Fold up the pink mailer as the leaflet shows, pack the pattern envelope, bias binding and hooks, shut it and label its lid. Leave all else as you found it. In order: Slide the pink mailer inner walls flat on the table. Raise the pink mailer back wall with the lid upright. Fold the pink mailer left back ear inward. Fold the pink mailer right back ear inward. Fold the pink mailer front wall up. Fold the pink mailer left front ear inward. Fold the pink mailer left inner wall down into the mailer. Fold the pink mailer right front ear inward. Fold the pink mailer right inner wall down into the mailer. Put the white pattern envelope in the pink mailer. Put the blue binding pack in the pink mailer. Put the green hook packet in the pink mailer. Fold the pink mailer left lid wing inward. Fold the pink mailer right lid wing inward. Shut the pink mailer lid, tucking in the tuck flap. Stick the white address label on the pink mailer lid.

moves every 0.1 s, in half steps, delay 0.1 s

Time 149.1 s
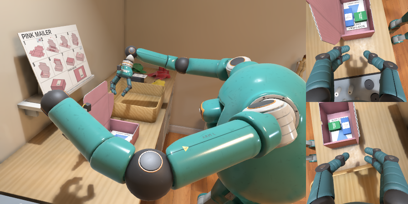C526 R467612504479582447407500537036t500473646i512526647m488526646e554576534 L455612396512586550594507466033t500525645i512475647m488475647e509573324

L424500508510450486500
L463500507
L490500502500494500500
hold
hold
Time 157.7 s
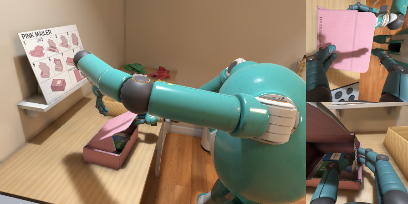C526 R486633471405528515516500599000t500493645i512508646m488508646e581620526 L477601440546587519589457483100t500559646i512442646m488442646e501553374

Rt500507497i500492497m500495498 L526540507
R500500502t500503499i500497499m500498499e508504498 L525540491
R501500504t500499500i500501500m500501500e514508497 L523526492
R501500506t500498500i500502500m500503500e516510497 L518512497
R502500508t500497500i500504500m500504500e516510497 L510504498
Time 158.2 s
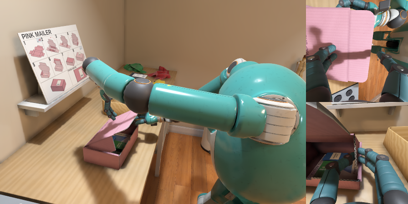C526 R486633471405528515516500599000t500491646i512508647m488509646e582621525 L484608443550586513586453479100t500559646i512442646m488442646e502557377

R500498508t500497499i500505500m500505500e516510497 L506498499
R507496505500498500500t500487499i500512500m500512500e522510500 L504496499
R538490497499484496500t500479498i500516500m500517500e551512513 L506498499
R569484497500470492500t500482499i500514500m500513500e586502534 L506496499
R568480528502460487500t500492500e599460571 L506496499
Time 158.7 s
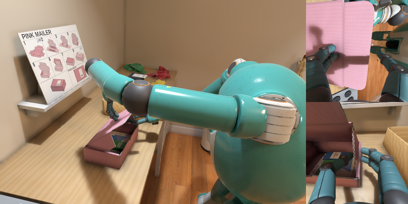C526 R489632472405529511511500599024t500478645i512519646m488520646e589624526 L486608443550586513586453479100t500559646i512442646m488442646e501557374

R551478562501452484500m500503501e593406604 L506498499
R536482581502450481500t500502501e579362613 L508508498501500506500
R524484583502452479500e552338600 L514518497502500510500
R474482568497472476500e485378558 L521524494503500518500
R420490548494496469500e416434520 L527540493505500524500
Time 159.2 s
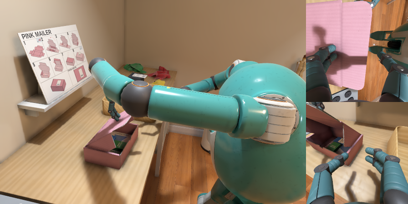C526 R503627486414543473470499595040t500471645i512528647m488528647e611598550 L488608442546588514588457479100t500559646i512442646m488441646e501556370

R387496526495508462500 L527542491507500525500
R380500513494510460500 L525544491507500525500e499496453
R385506494494508460500 L523542494506500523500
R387508475494508460500 L520538496504500522500
R389508460494510460500 L512524498503500514500
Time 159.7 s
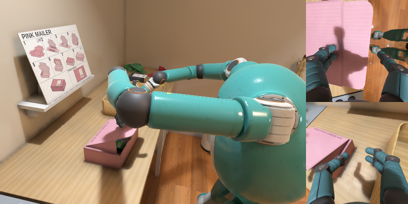C526 R476627493431567472474514596040t500471646i512528647m488528647e581587548 L495619441525595519595480477100t500559646i512442646m488441646e500556358

R390508458495510462500 L504510499m500502501
R404512457496508466500
R421514458496508468500
R433516458499508472500
R452522450499508474500
